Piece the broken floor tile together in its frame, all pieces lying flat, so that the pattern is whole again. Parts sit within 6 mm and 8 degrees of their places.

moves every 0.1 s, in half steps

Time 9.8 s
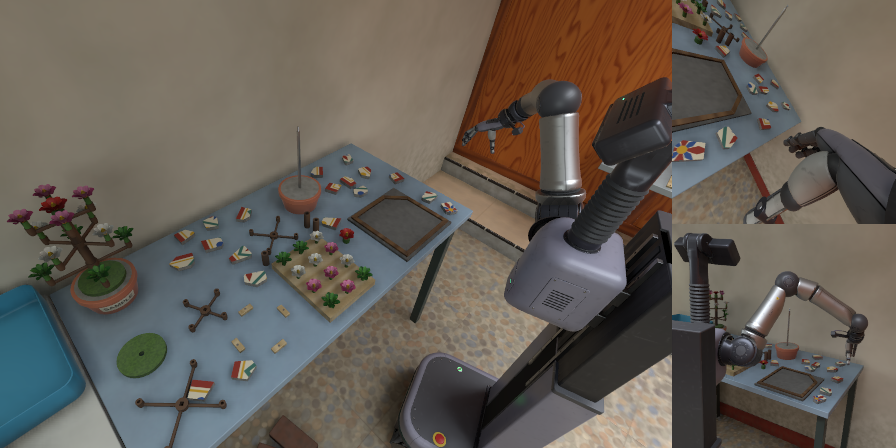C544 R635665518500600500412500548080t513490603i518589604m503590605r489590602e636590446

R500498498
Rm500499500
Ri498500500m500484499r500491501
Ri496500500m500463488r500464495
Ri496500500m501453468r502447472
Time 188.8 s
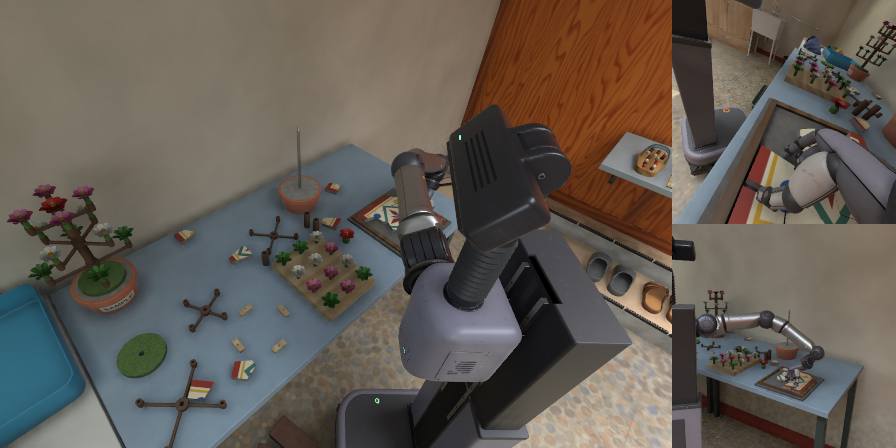C544 R590714472529591471414511450027t513511605i513565606m506538553r492536547e556641446

R496448494t500496500i500506500m500499502r500499502
R477422475502496502500t500497500m500499505r500499504
R451408453504490504500t500499500i500502500m500498506r500499504e432404474
R420422422504484506500m500499506r500499505
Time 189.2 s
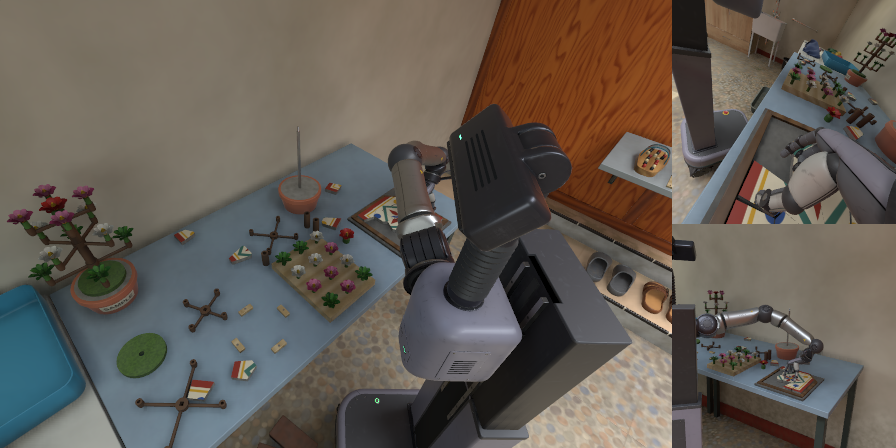C544 R587704470528592472415511449033t512508605i513570606m506537558r492535551e551632444

R394446400504480506500r500499504
R377474383504478506500m500501503r500500503
R371488377504476508500r500500502
R369496373504476508500e413416409
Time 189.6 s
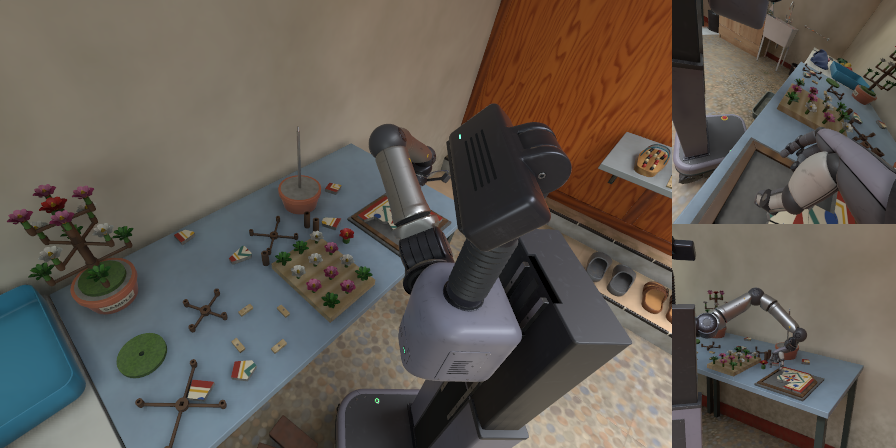C544 R570698454528594478420510440033t512508605i513570606m506537562r492534555e536614434

R369498373504478508500e420426402
R369500373504478508500e426436398
R369498375504478508500e438442393
R371498375504478508500e448446389
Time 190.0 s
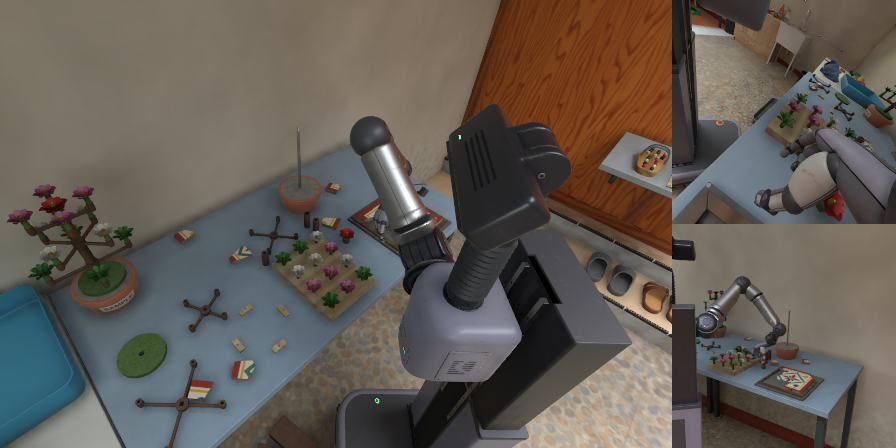C544 R549698436526595484428509431033t512508605i513570606m506537562r492534555e523603418

R371498375503478510500e458452386
R373498375503478510500e466458386
R373500377503478510500e474464385
R373498377503480510500e482470387
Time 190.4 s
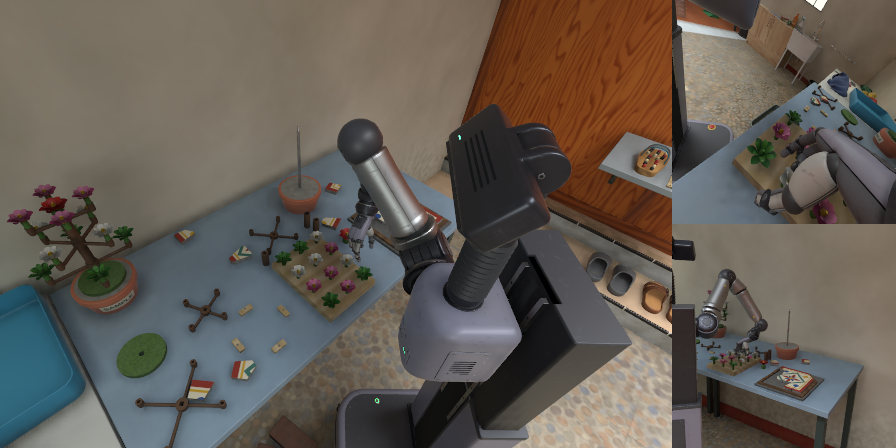C544 R529698417524597490437507423033t512508605i513570606m506537562r492534555e516596400

R371498377503480510500e488476390
R371498377503480510500e492482394
R371498377503478512500e494490400
R371498375503478512500e495496406
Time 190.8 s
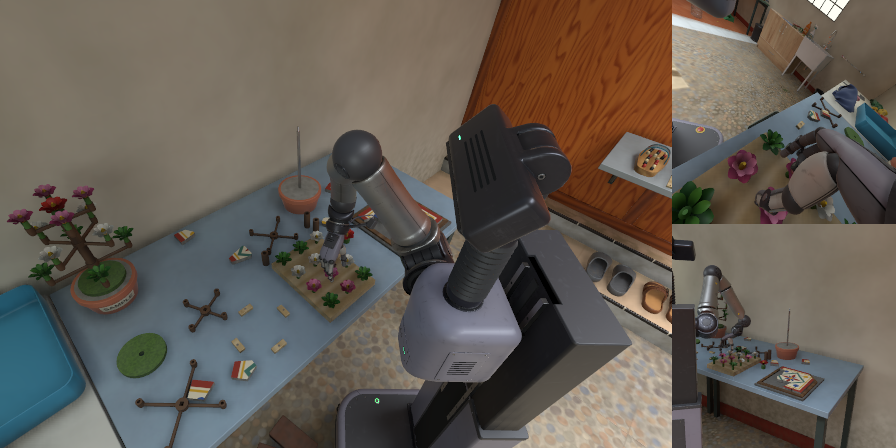C544 R509698399521598494446506416033t512508605i513570606m506537562r492534555e514593382

R369498375501478512500e495504412
R369498375501480512500
R369498375501480512500e497508448
R367498375501480512500e492512462
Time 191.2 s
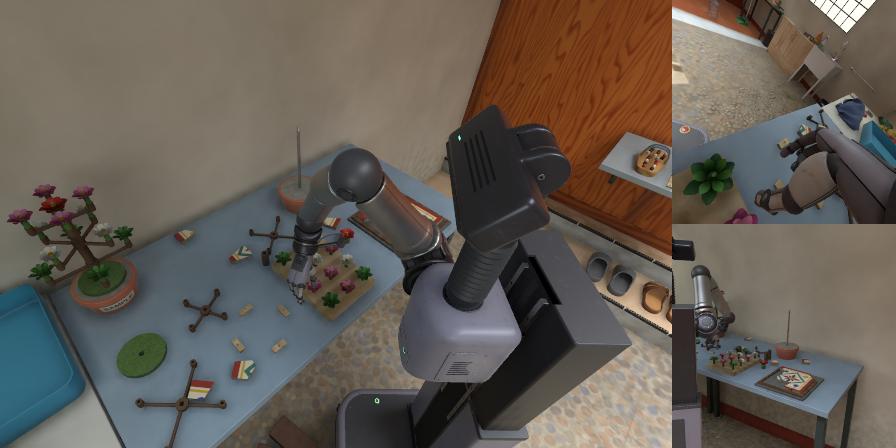C544 R489698380516599498456505410033t512508605i513570606m506537562r492534555e513594369

R367496375499478512500e485514483
R367496375499478512500e477524483
R367496373499478512500e467530492
R367496373499478512500e462540492
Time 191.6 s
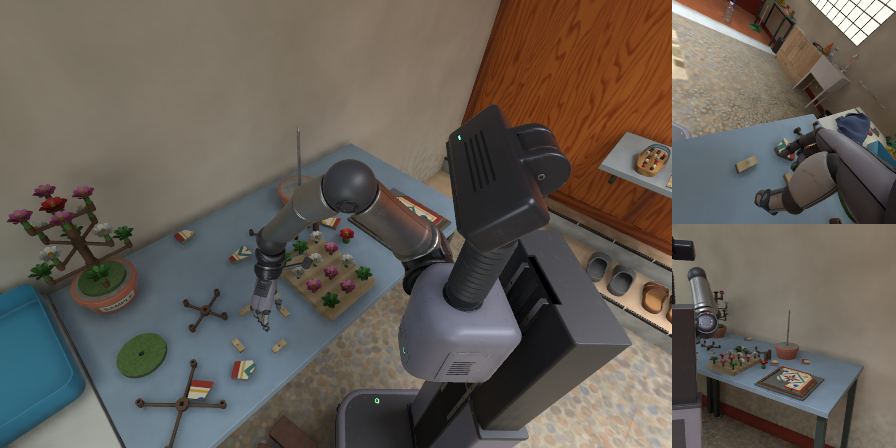C544 R468698362512599500467504406033t512508605i513570606m506537562r492534555e510597365

R365494375497480512500e454548495
R365494375497480512500e447562489
R367496377497480514500e443574485
R371508383497480514500e437592485
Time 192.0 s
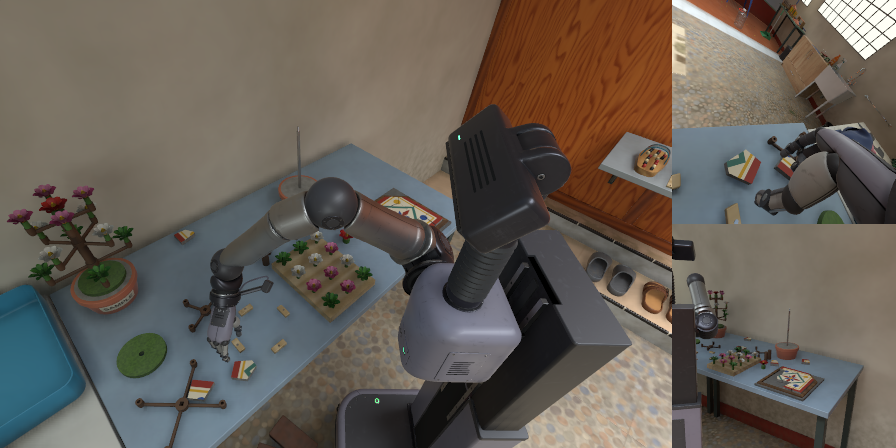C544 R448698343507600501479502402033t512508605i513570606m506537562r492534555e502606363

R384522392499480512500e437606487
R414540423499484510500e448600493
R447550453498488508500e462580498
R475540481e478550501
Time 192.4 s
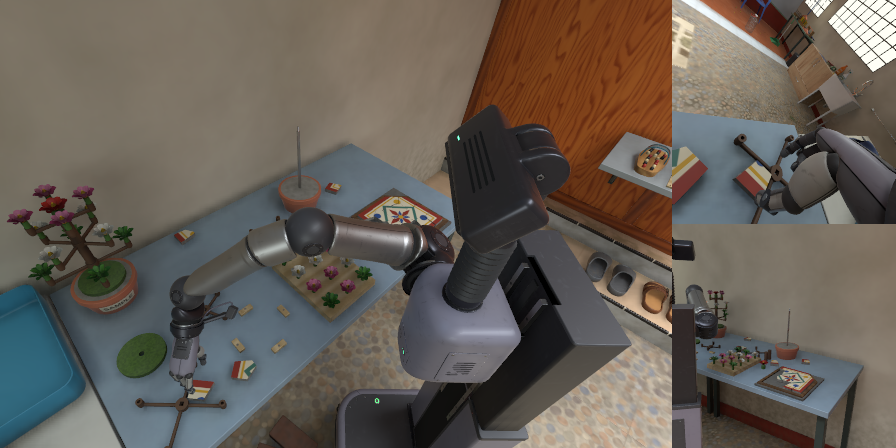C544 R433704329502600501489501401033t512508605i513570606m506537562r492534555e494621361

hold
hold
hold
hold
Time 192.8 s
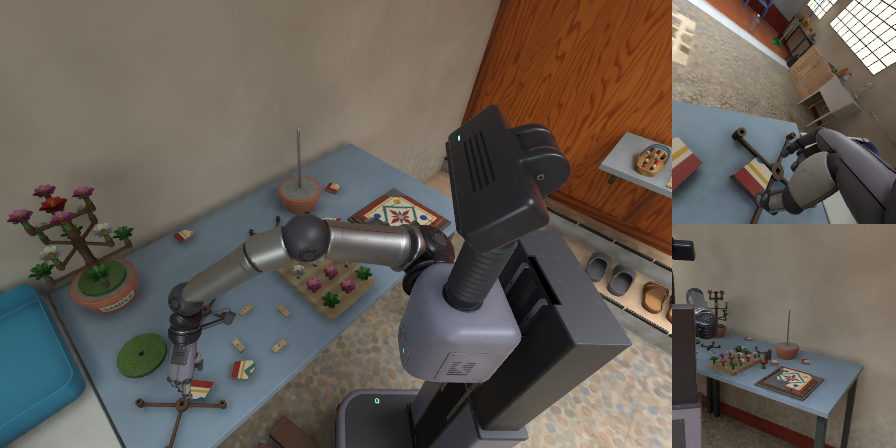C544 R431707329500600500490500401033t512508605i513570606m506537562r492534555e492624362

R500498500
hold
R502506500
R502522500
R504536500500498500500
R504546500
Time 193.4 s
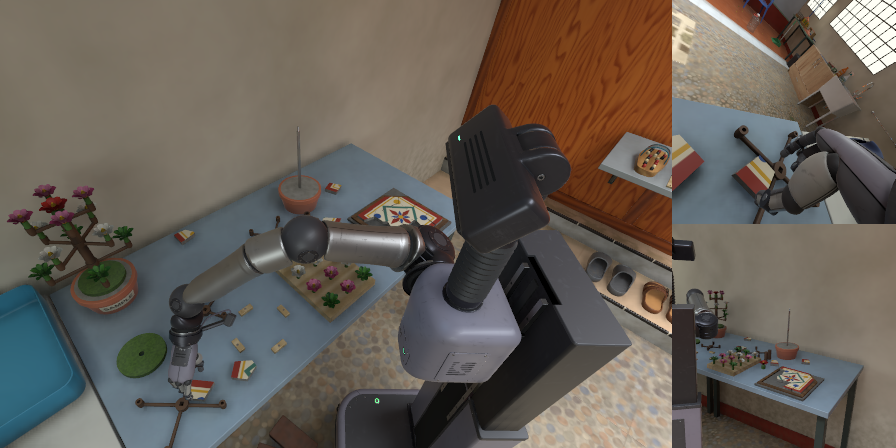C544 R431710329500600500490500401033t512508605i513570606m506537562r492534555e492626362

R504546500
R502538500500498502500
R502528500
R502516500
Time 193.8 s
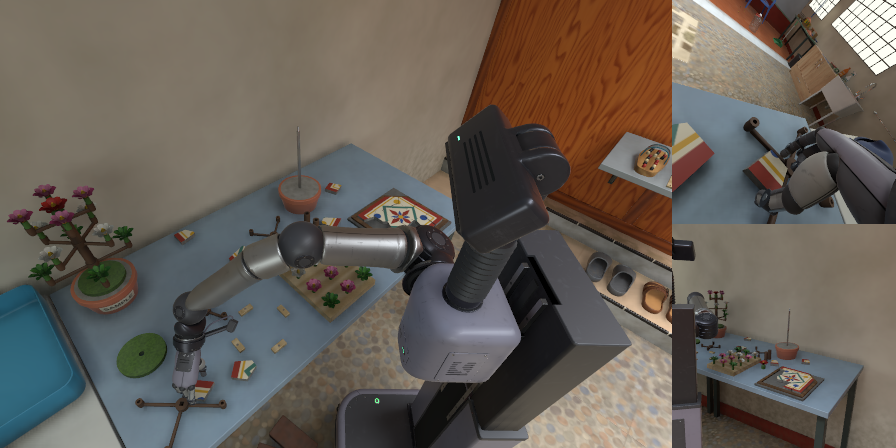C544 R432716329500600500491500400033t512508605i513570606m506537562r492534555e490630363

R502510502
R502504504
R502504506
R502504508
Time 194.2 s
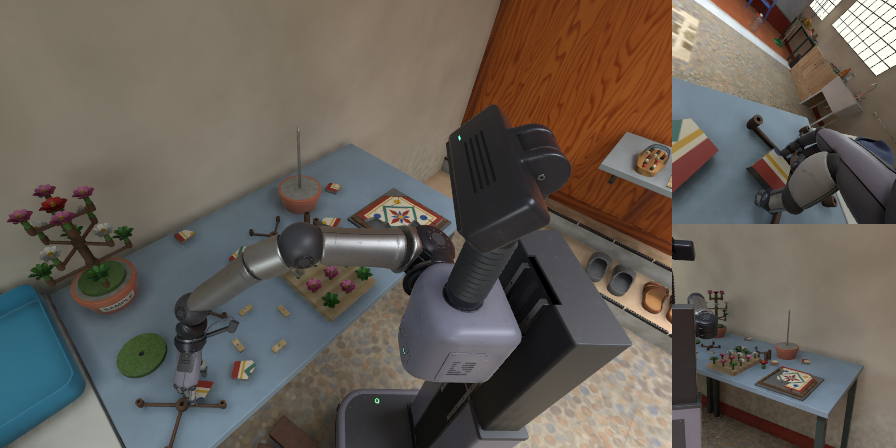C544 R432717329500600500491500400033t512508605i512571606m506537562r492534555e490631363

hold
Ri500497500
Ri500496499
R502504502
Ri501496500
Ri501496500
hold
R502502502i501495500
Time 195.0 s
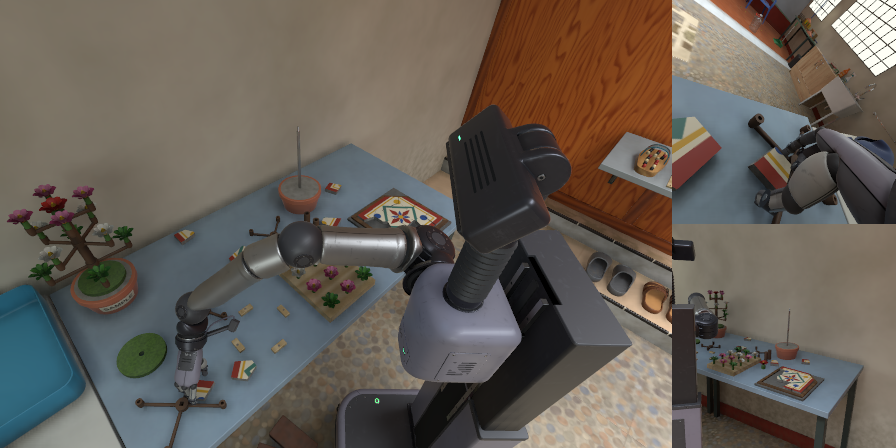C544 R432718330500600500491500400033t512508605i512571605m506537562r492534555e490631364

R502500502
R500498504
R500498506
R500498508i500499501
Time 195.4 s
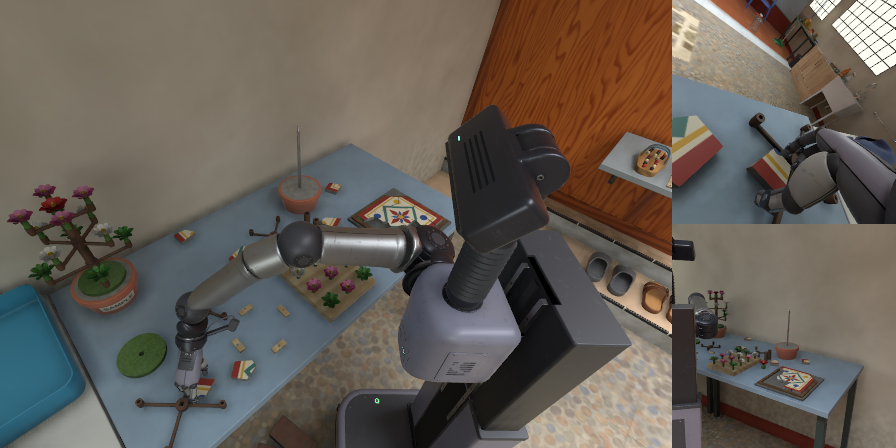C544 R432718330500600500491500400031t512508605i513568605m506537562r492534555e490631364

R502498508500500500500i500501501
R502500506i499502500
R502502504
Ri500501500
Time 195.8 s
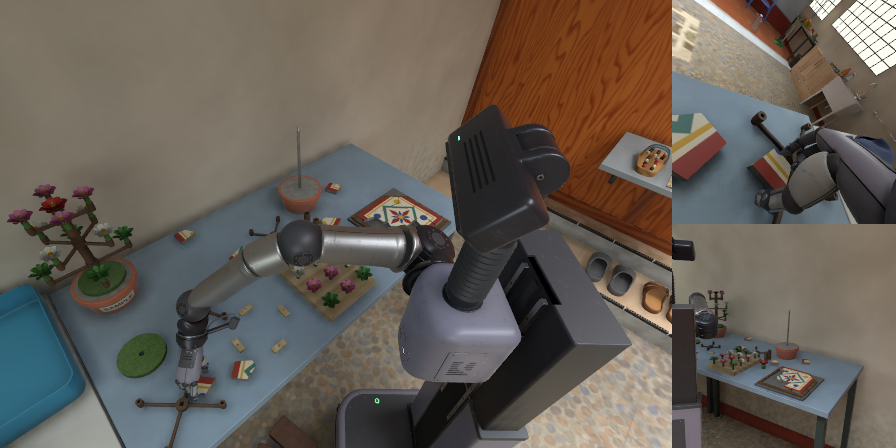C544 R432718332500600500491500400032t512508605i512569605m506537562r492534555e490631364

hold
hold
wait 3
R506500500
hold
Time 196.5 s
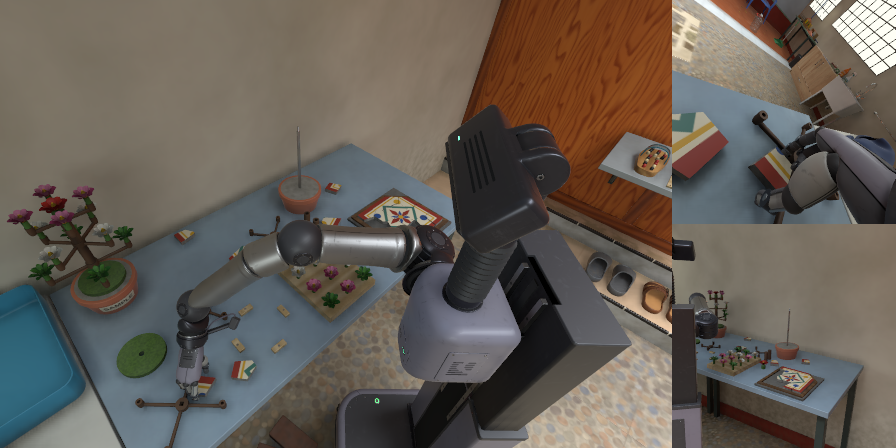C544 R432718332500600500491500400033t512508605i513570606m506537562r492534555e490631365

hold
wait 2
R502498498t500508500i500492500
Rt500512500i500489500
Rt500511500i500495500
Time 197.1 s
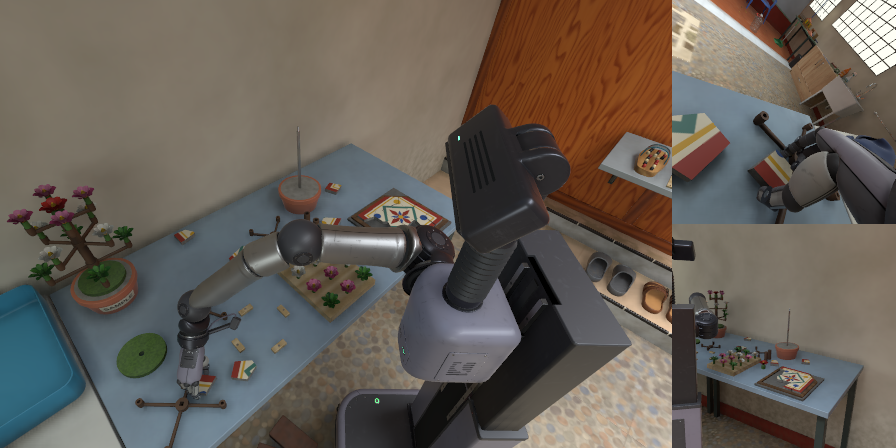C544 R432718332500600500491500400024t512514605i513564606m506537562r492534555e490630365

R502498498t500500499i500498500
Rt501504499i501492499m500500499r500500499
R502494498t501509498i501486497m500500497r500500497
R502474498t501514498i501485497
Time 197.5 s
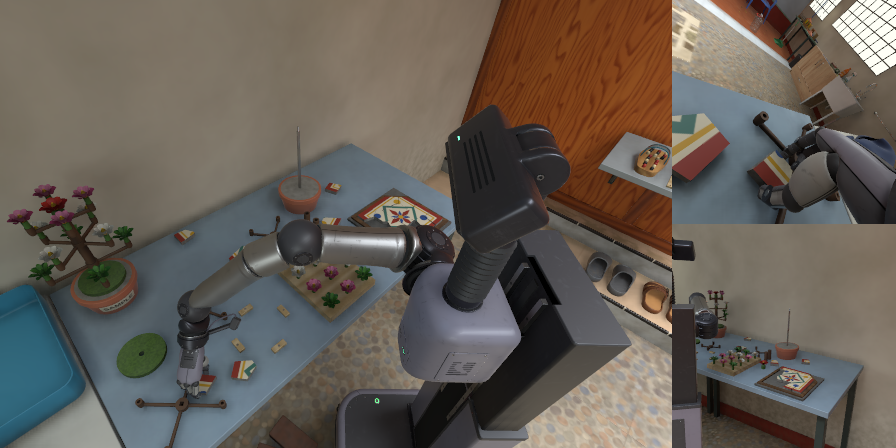C544 R432718332500600500491500400024t513514604i513563606m506537561r492534554e490630365

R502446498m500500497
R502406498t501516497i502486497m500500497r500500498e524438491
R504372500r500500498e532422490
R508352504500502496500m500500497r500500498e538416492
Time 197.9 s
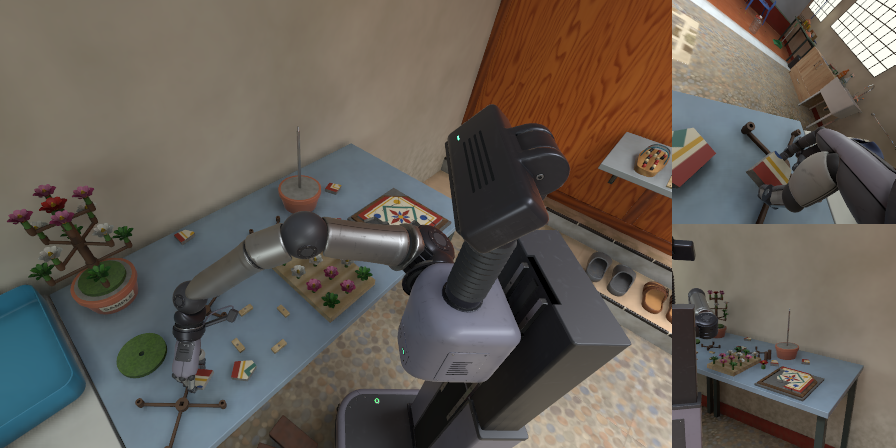C544 R432707331500600500491500400023t513514604i513562605m506537557r492534551e493623364

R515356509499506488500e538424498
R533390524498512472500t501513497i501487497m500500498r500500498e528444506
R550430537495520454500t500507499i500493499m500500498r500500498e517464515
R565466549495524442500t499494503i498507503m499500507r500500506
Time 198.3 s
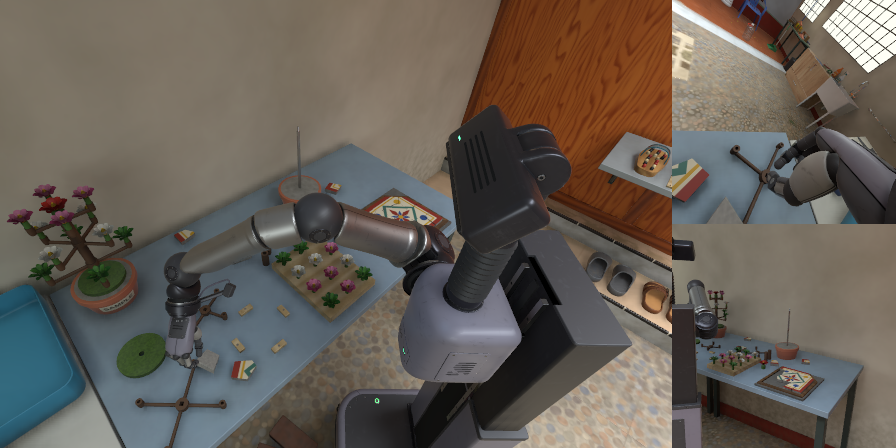C544 R436688334511599499486500401000t514530601i514546602m506537554r492534549e498612364

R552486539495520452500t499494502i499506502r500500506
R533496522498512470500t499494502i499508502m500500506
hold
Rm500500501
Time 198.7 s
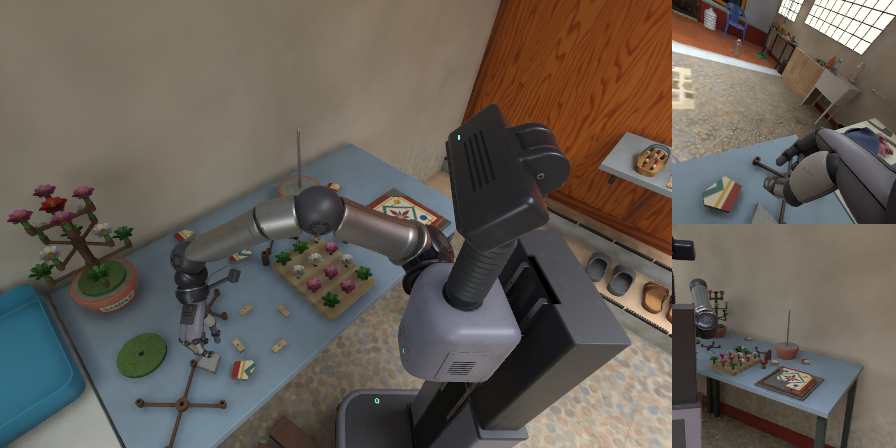C544 R443686339531595495478502403009t513524604i513555605m505537562r492534555e498611366

hold
R502498500
R502498500500500504500t500494500i500506500
R500498502503504514500t500485500i500514500
R496498506506506528500t500484500i500515500
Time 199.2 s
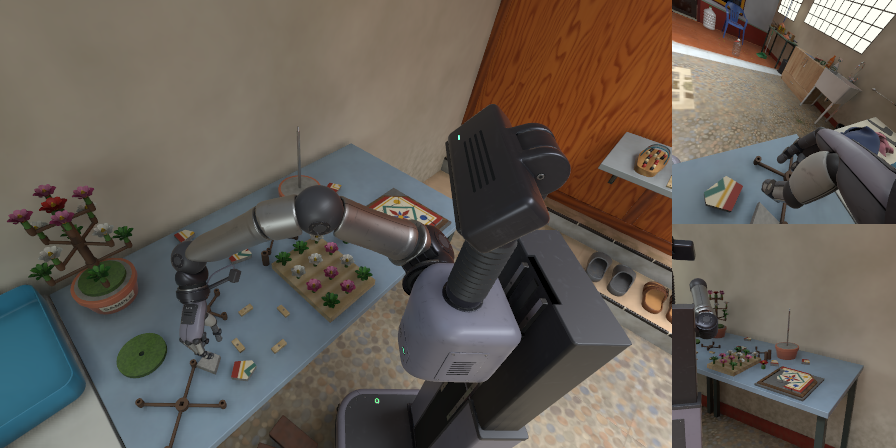C544 R443687339530595495477502403019t512518605i513562605m505537562r492534555e498611367

R493500510511512547500
R493506514516514563500
R495516512520518577500e561430511
R501524510522518579500e550440533
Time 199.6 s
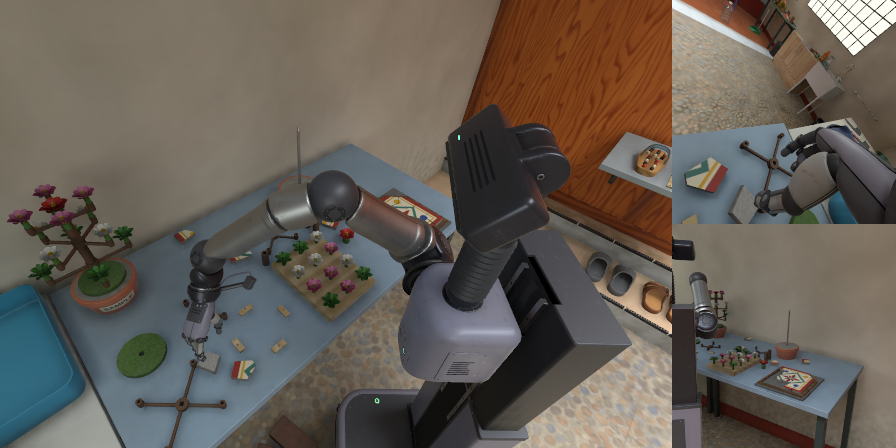C544 R441688341501600500470500405035t512507604i513572605m505537562r492534555e505601367

R504526508524516565500e533460550
R506522506521514549500e512482575
R510524501518508533500e492510609
R510522495514506527500e471554668
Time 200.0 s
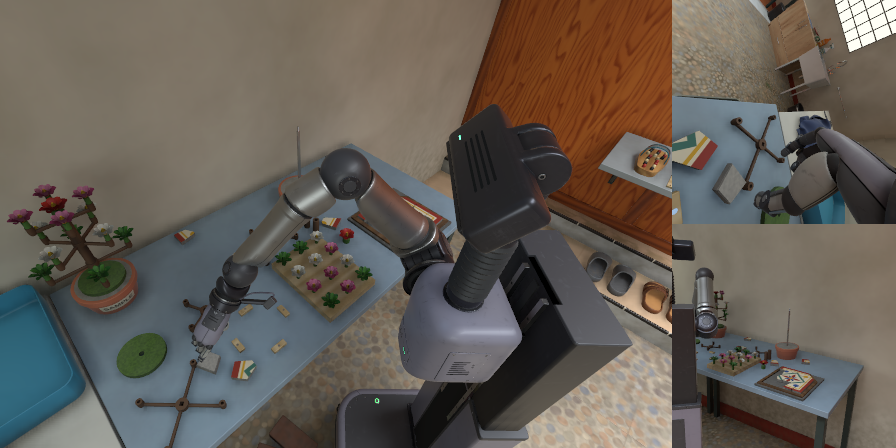C544 R440692342470595512462500407035t512507604i513572605m505537562r492534555e509597377

R508518500513506525500e464590688
R502516506514508529500
R499534510516510533500
R496556504514510535500
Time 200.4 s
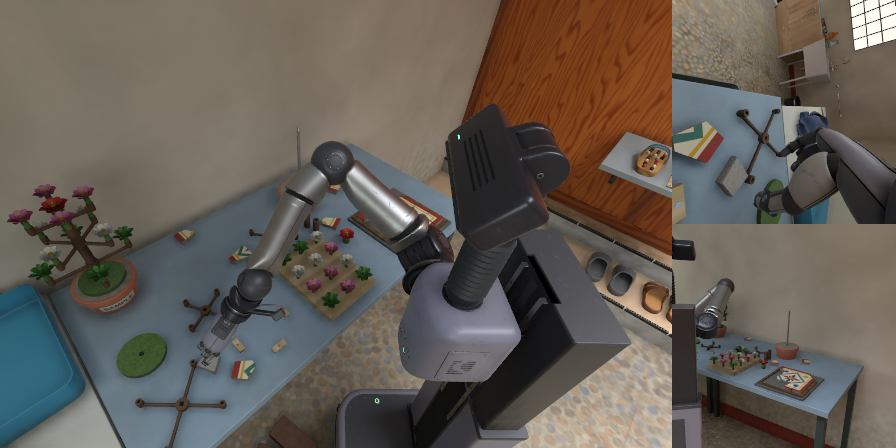C544 R441696342458589520460502408035t512507604i513572605m505537562r492534555e503611403

R498566500510508528500
R498564498
R500544498500502508500
hold
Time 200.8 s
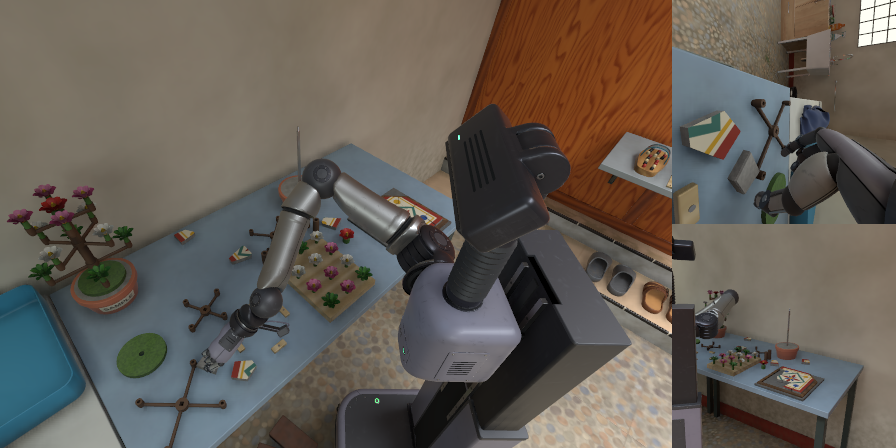C544 R440705343449582525456501410035t512507604i513572605m505537562r492534555e499625408

hold
hold
hold
R500502498
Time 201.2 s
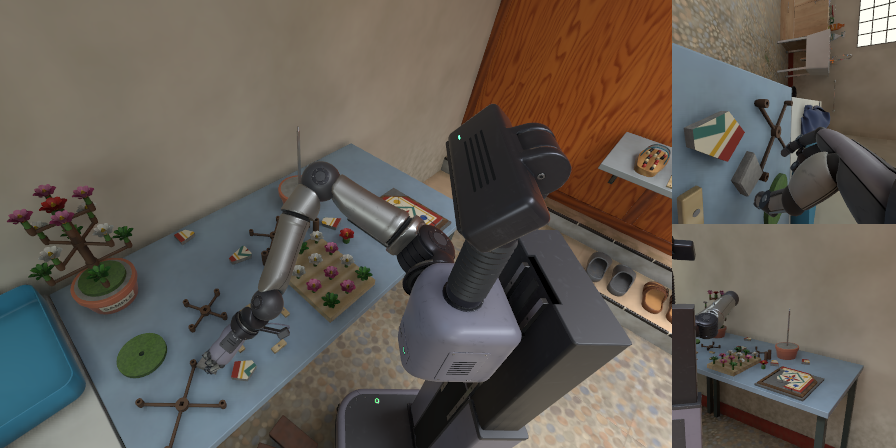C544 R440706343449582525456500410035t512507604i513572605m505537562r492534555e498626408

R494512500500498500500
R488526503500496500500
R482538507500494500500
R478546507
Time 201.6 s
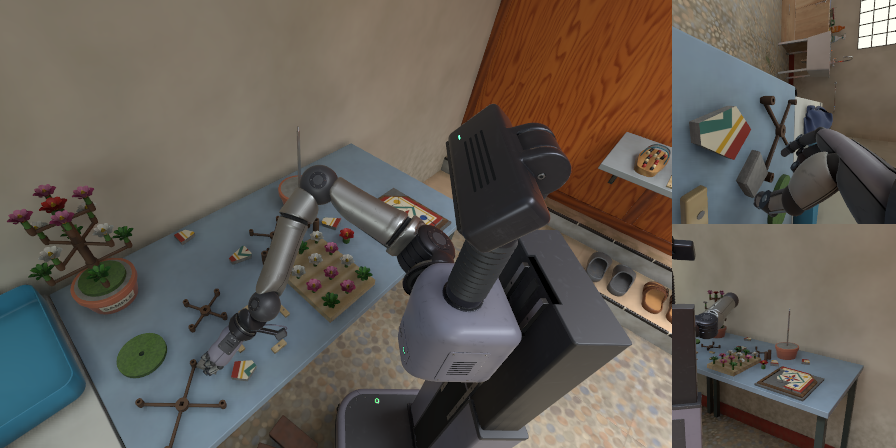C544 R438711343448582524458500409035t512507604i513572605m505537562r492534555e497629408

R476546509500496500500
R476544507500496500500e490540501
R480534507
R486524505
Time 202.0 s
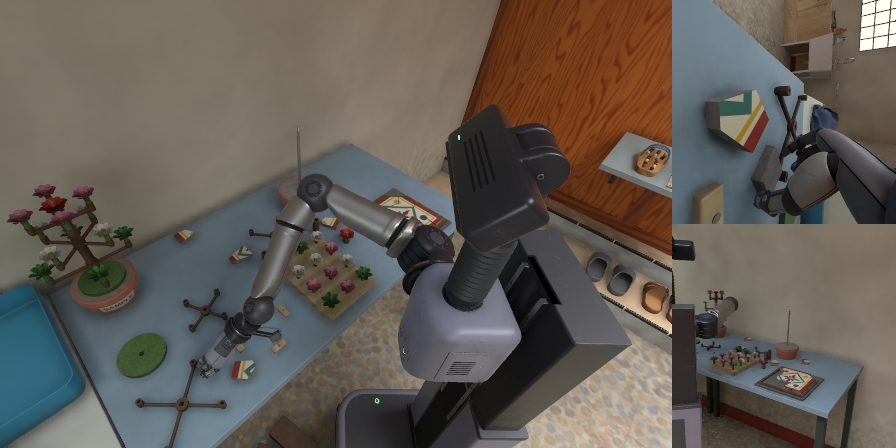C544 R435717345448582523460500408035t512507604i513572605m505537562r492534555e496634408

R492514502
hold
hold
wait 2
R500498498t500509500i500491500
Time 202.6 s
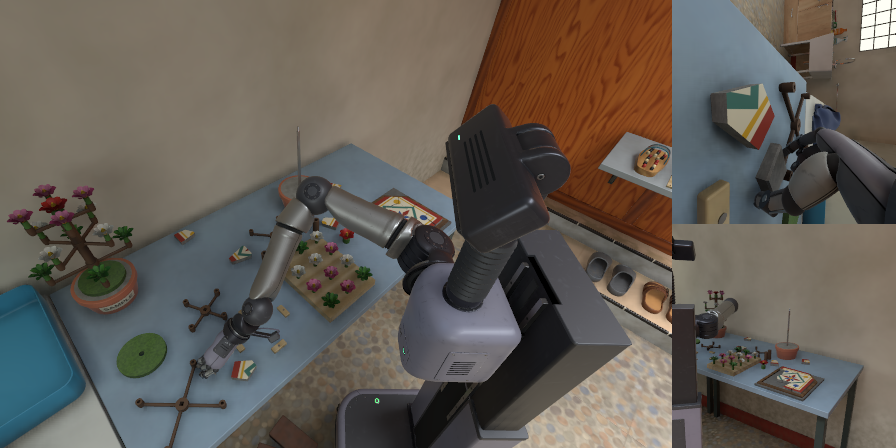C544 R434719345448582523460500408035t512507604i513572605m505537562r492534555e495636408

R498498496t500513500i500488500
Rt500512500i500488500
Rt500501500i500497500
Rt501504499i501494499m500500499
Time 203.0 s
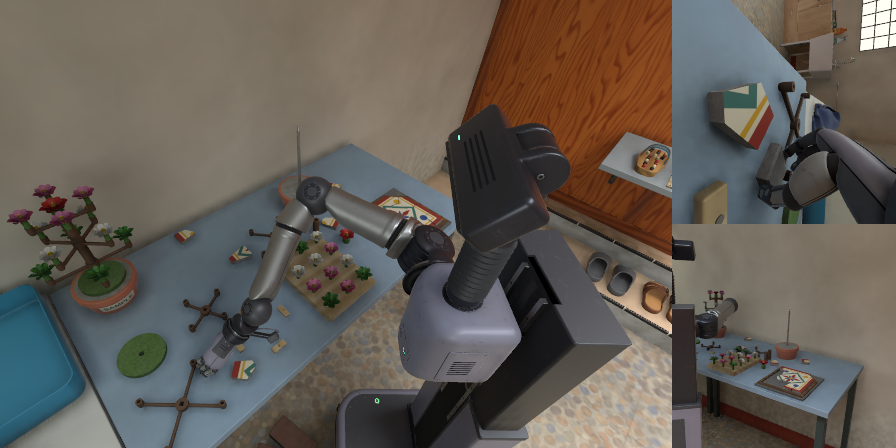C544 R434719345448582523460500408024t512514605i512564606m505537562r492534555e495636407

R502496498t501510498i501489498m500500497r500500498
R502476500t501514497i501486497
R506454502500500494500m500500497r500500497
R513438513491504474500t501515498i502485497m500500497
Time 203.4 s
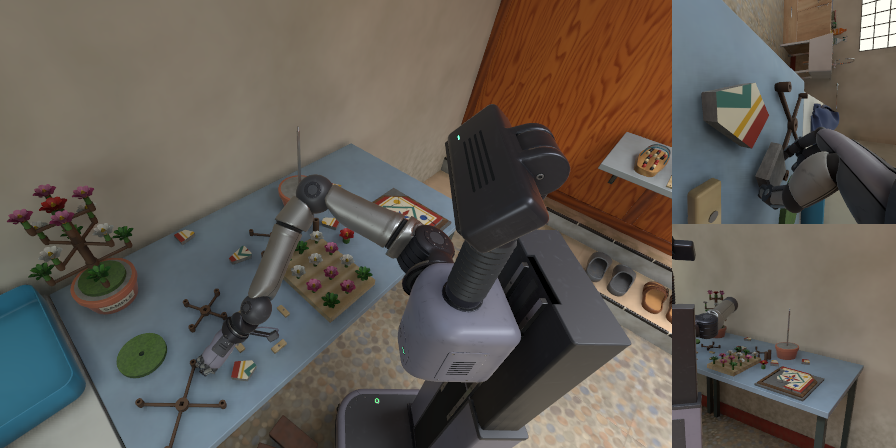C544 R434716345448582523460500408023t513514604i512563605m505537559r492534553e496634407

R525436523481506451500r500500498
R532444538470512436500m500500497r500500498
R533450552464516428500e532358352
R532458564460522426500t500515497m500500498r500500498e521410369
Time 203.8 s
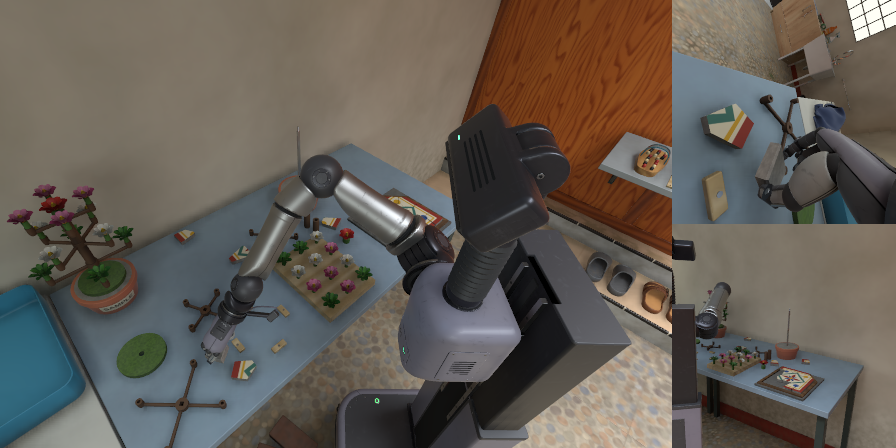C544 R439709349475596512457501410023t513514605i513563605m505537556r492534550e499612394

R538468572458522422500m500500498r500500498e505464416
R546482574455520418500
R552492571453518416500
R554502571451516417500t501515497m500501499r500501499
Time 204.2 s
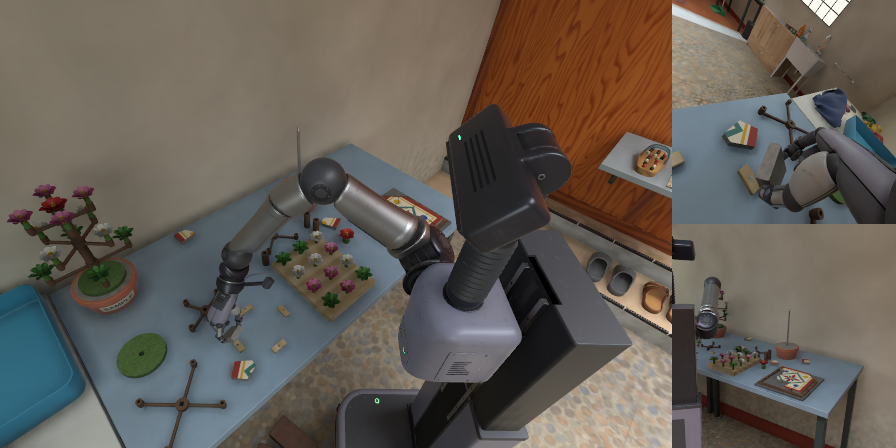C544 R447706359517598489447499415023t512515605i513563605m505537554r492534548e499609385

R554510569449516419500
R552524565450516423500
R545536558450514429500
R532544540457512442500r499501499
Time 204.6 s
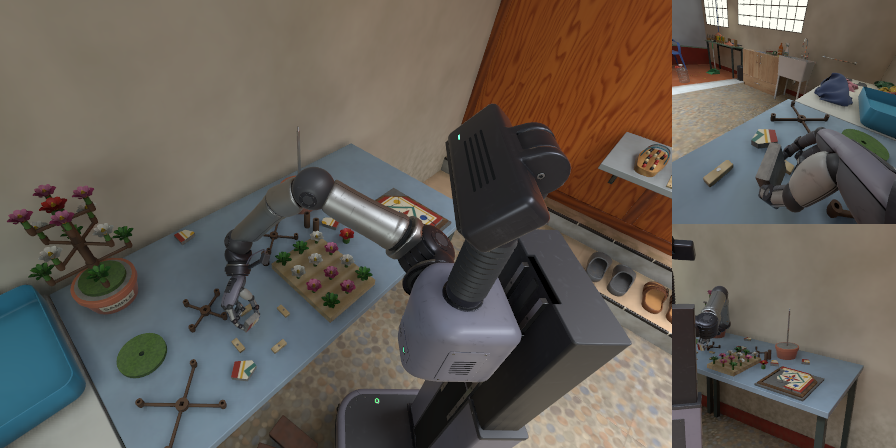C544 R456708369552576461440500420023t512515605i513563605m505538553r492535548e494623395

R519546523468510456500
R511536509480506473500
hold
hold
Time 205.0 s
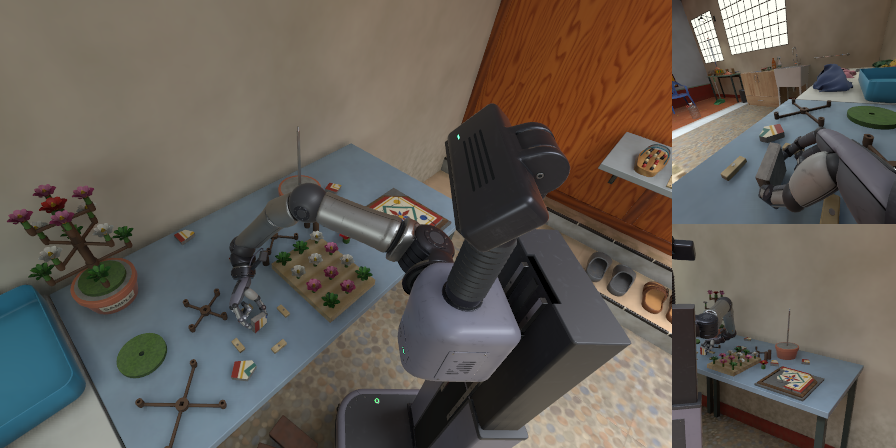C544 R458714372563558449436501423023t512515605i513563605m505538553r491536547e492636400

hold
hold
hold
R500502498
R500506496
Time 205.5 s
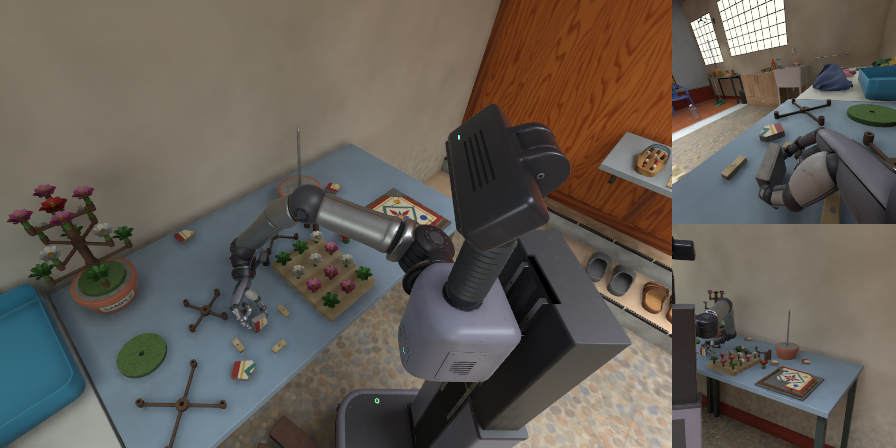C544 R458714372563557448436501423023t512515605i513563605m505538553r491536547e492636400

R502510496
R502510496
R502510498
R502510498
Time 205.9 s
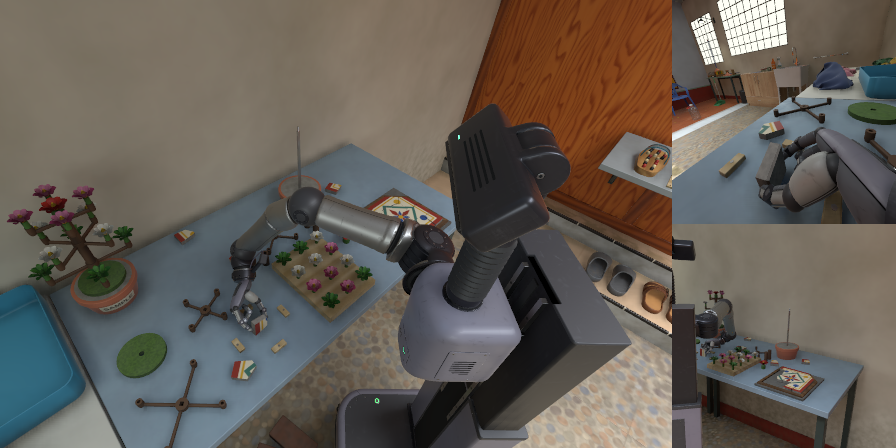C544 R458716371563557448436501423023t512514605i513563605m505538553r491536547e491638400

R502510498e496512494
R502498498
hold
hold
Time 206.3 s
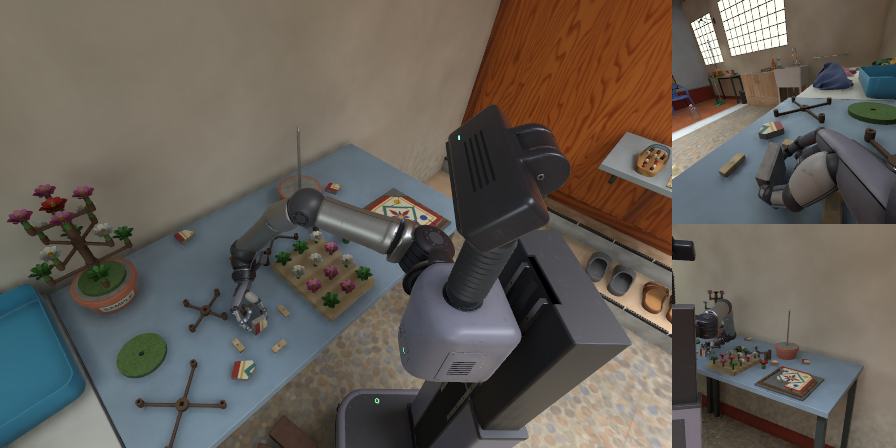C544 R458716371563557448436501423023t512514604i513563605m505538553r491536547e491638399

R502498498500500500500t502515497
hold
hold
Rt502513498i501487498
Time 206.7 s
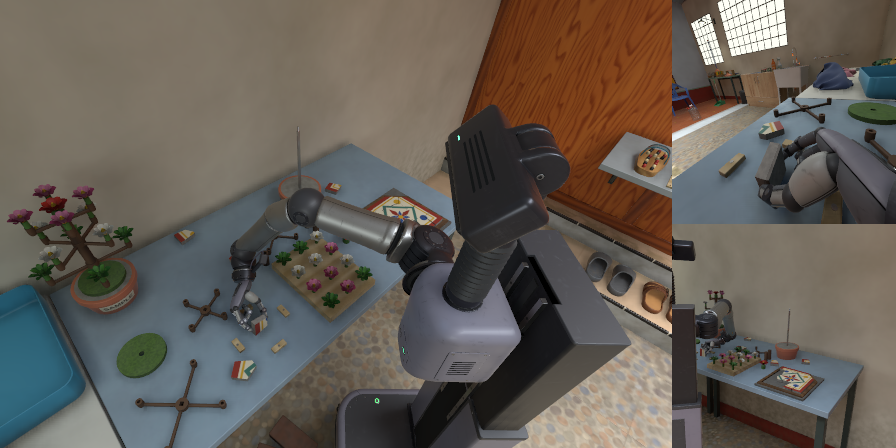C544 R458716371563557448436500423023t513514604i513563605m505538553r491536547e491638399

Rt500505499i500495499
R502498500500500502500t500499500i500501500
Rt499498500i500502500
Rt500497500i500503500
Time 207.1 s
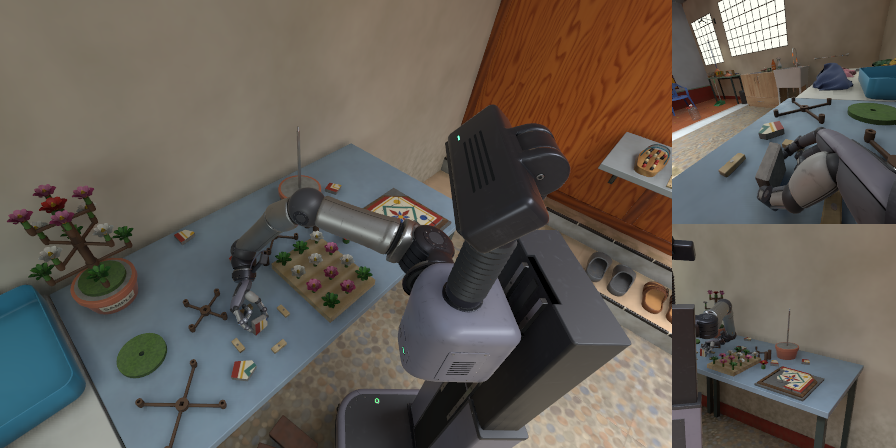C544 R458716371563558448436500423027t512512604i513565605m505538553r491536547e491638399

Rt500496500i500504500
R498496500t500492500i500509500m500499503r500499503
R494492504m500499506r501498505
R487486511500500498500m500499506r501498506
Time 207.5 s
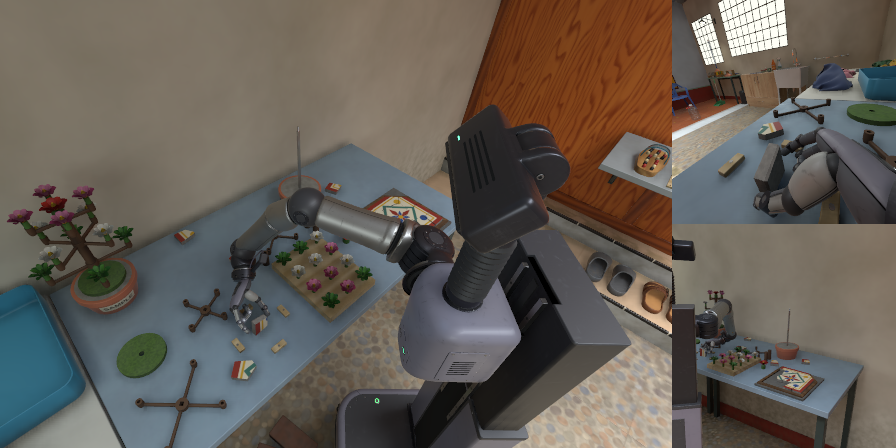C544 R458716372563558448436500423037t512505605i513574606m505537557r492534551e491638399

R479478517m500500505r500499505
R471472522m500500504
R467466526r500500502
R467458526
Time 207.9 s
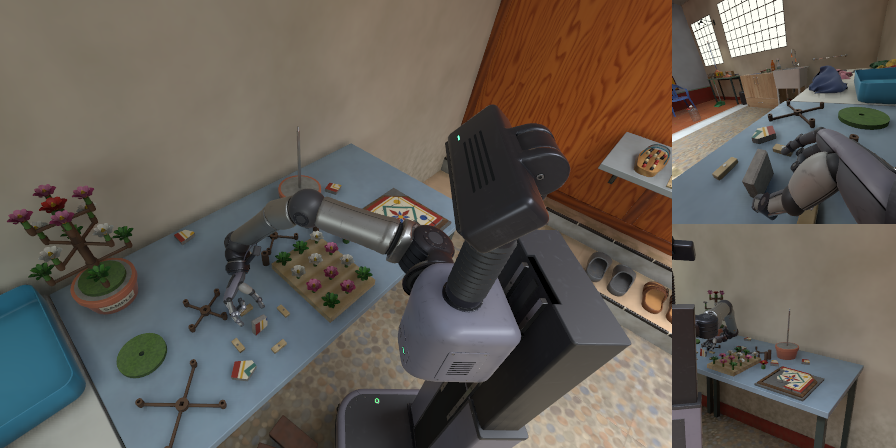C544 R453712375564557448436500423039t512504604i513574605m505536562r492533555e491640400

R473452522
R483448513
R492450506
R498464502
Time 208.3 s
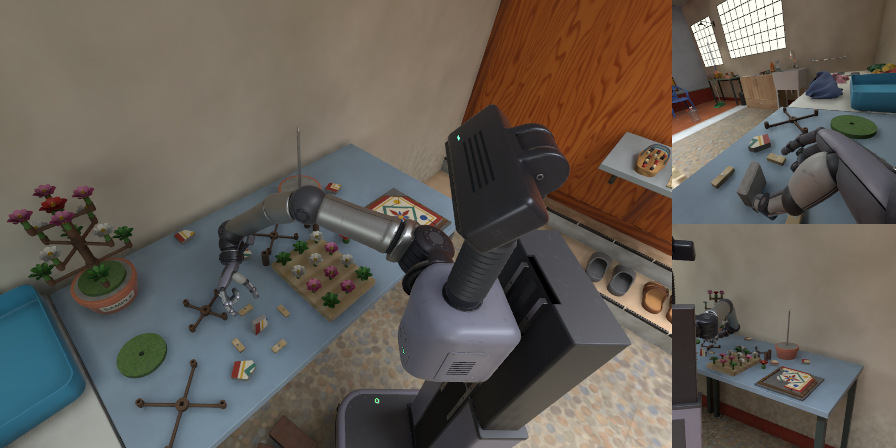C544 R450704378563557448436500423039t512504604i513574605m505536562r492533555e492638401

R500478500
hold
R502496498
hold
hold
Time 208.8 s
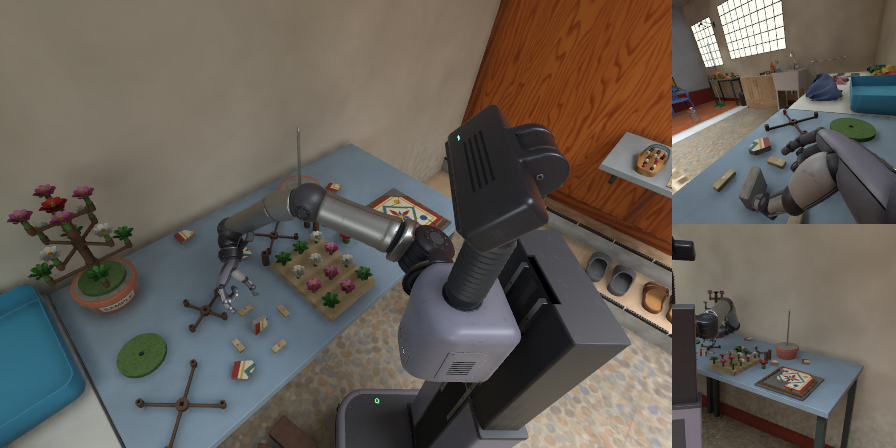C544 R450703378563557448436500423039t512504604i513574605m505536562r492533555e492636401

R497484482t500503500i499497500
R492472464502500502500t500504500i499496500
R484466431507498510500t500503500i500498500
R479470405515498519500t500505500i500496500
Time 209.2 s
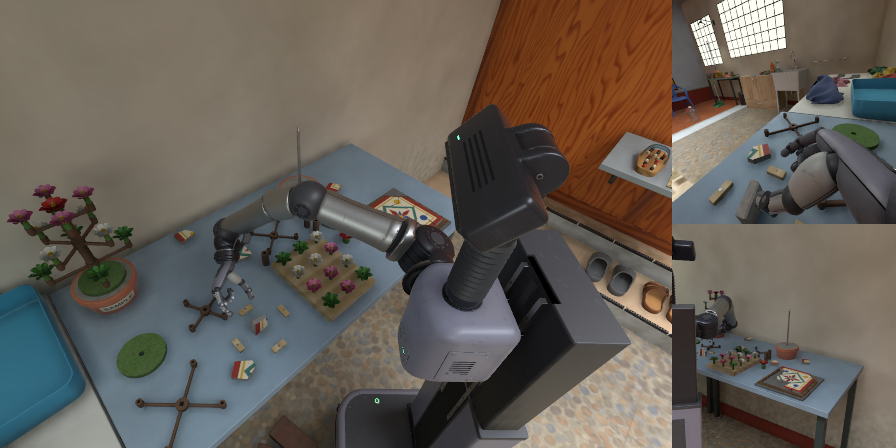C544 R448699372562559449437500423034t512507604i513571605m505536562r492533555e492633399

R480478397528496539500t500501500i500501500
R483484403543494556500t500499500i500501500
R489488414554494571500
R492488422558492577500e548382421
